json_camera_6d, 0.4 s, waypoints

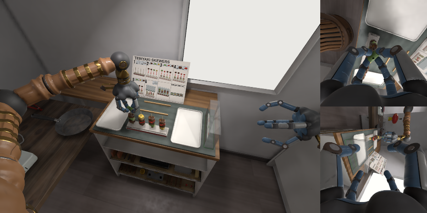R 452 76 629, -92 7 40, -5 -100 5, 112, tips 0 -66 179, 66 0 179, 0 66 178, -66 0 178. L -171 7 822, 0 71 71, -75 -47 46, 31, tips 0 23 179, 19 0 177, 0 -27 179, -19 0 177. Base. Head 7 45. Camera 759, 0 -71 -71
{"right": {"position": [0.452, 0.076, 0.629], "rotation": [-0.399, -0.030, -0.916, -0.052, -0.997, 0.055], "gripper": 0.112, "thumb": [0.000, -0.066, 0.179], "index": [0.066, 0.000, 0.179], "middle": [0.000, 0.066, 0.178], "ring": [-0.066, 0.000, 0.178]}, "left": {"position": [-0.171, 0.007, 0.822], "rotation": [-0.658, 0.530, -0.535, -0.753, -0.466, 0.465], "gripper": 0.031, "thumb": [0.000, 0.023, 0.179], "index": [0.019, 0.000, 0.177], "middle": [0.000, -0.027, 0.179], "ring": [-0.019, 0.000, 0.177]}, "base": [0.000, 0.000, 0.000], "head": [0.121, 0.779]}

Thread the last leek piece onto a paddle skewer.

{"right": {"position": [0.452, 0.076, 0.629], "rotation": [-0.399, -0.030, -0.917, -0.052, -0.997, 0.055], "gripper": 0.112, "thumb": [0.000, -0.065, 0.179], "index": [0.066, 0.000, 0.178], "middle": [0.000, 0.066, 0.178], "ring": [-0.066, 0.000, 0.178]}, "left": {"position": [-0.171, 0.029, 0.841], "rotation": [-0.658, 0.531, -0.534, -0.753, -0.466, 0.464], "gripper": 0.016, "thumb": [-0.001, 0.012, 0.174], "index": [0.014, 0.000, 0.175], "middle": [-0.001, -0.010, 0.170], "ring": [-0.015, -0.001, 0.175]}, "base": [0.000, 0.000, 0.000], "head": [0.122, 0.779]}
